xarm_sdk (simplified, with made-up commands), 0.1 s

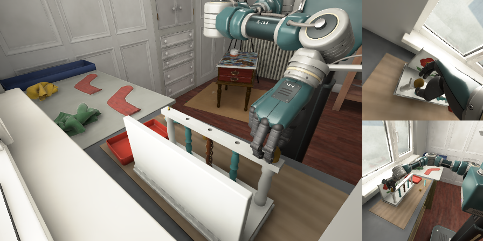R 622 62 212, 0 0 -100, 97 -23 0, 33, tips 15 23 124, 24 70 126, 6 71 126, -10 40 66, -21 39 59. Base. Camera 952 134 484, -59 -59 -55, -68 73 -5
arm.set_servo_cartesian([621.9, 61.6, 211.7, -179.8, 0.2, 76.6])
arm.set_gripper_position(292)
arm.move_thumb(15.3, 22.6, 124.4)
arm.move_index(23.8, 70.3, 125.8)
arm.move_middle(5.9, 70.9, 125.7)
arm.move_ring(-9.8, 40.1, 66.1)
arm.move_little(-21.1, 39.3, 59.4)
base.move(0.0, 0.0, 0.0)

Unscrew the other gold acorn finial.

arm.set_servo_cartesian([621.5, 61.3, 211.4, -179.8, 0.2, 76.8])
arm.set_gripper_position(161)
arm.move_thumb(15.3, 31.7, 124.4)
arm.move_index(23.8, 60.2, 125.8)
arm.move_middle(5.9, 61.3, 125.7)
arm.move_ring(-9.8, 40.1, 66.2)
arm.move_little(-20.9, 39.4, 59.4)
